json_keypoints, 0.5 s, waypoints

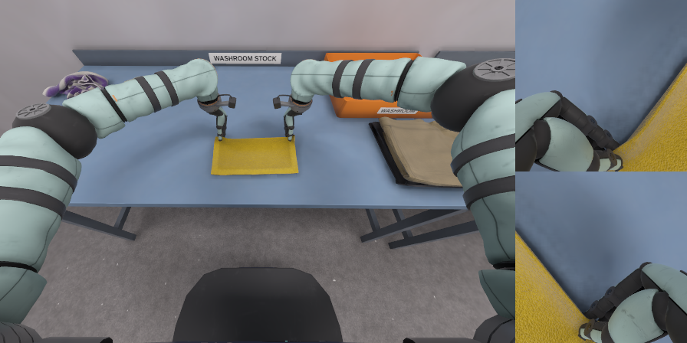R 594 -108 837, -50 -6 -87, 86 10 -50, 0, tips 14 30 105, 18 42 106, 3 42 105. L 595 125 837, -49 5 -87, -86 10 50, 0, tips 12 -29 105, 18 -41 105, 3 -42 105. Base. Head 0 46. Camera 185 0 1275, 52 0 -85, 0 -100 0
{"right": {"points": [653.5, -101.0, 941.0, 585.5, -109.0, 841.9, 602.7, -106.9, 832.0], "thumb": [14.3, 29.7, 104.6], "index": [18.4, 42.1, 105.5], "middle": [3.2, 41.9, 105.5]}, "left": {"points": [654.5, 118.0, 941.5, 586.5, 125.6, 842.3, 603.7, 123.5, 832.4], "thumb": [12.0, -28.7, 105.4], "index": [18.0, -40.7, 105.0], "middle": [3.3, -41.8, 105.4]}, "base": [0.0, 0.0, 0.000], "head": [0.001, 0.798]}

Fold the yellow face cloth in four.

{"right": {"points": [667.3, -101.1, 930.6, 599.3, -109.3, 831.6, 616.5, -107.2, 821.7], "thumb": [18.3, 68.8, 80.6], "index": [13.9, 15.7, 89.6], "middle": [4.6, 27.7, 96.6]}, "left": {"points": [667.2, 118.8, 931.3, 599.4, 126.3, 832.1, 616.6, 124.2, 822.1], "thumb": [18.6, -71.1, 79.7], "index": [14.2, -14.3, 88.2], "middle": [4.6, -28.1, 96.5]}}
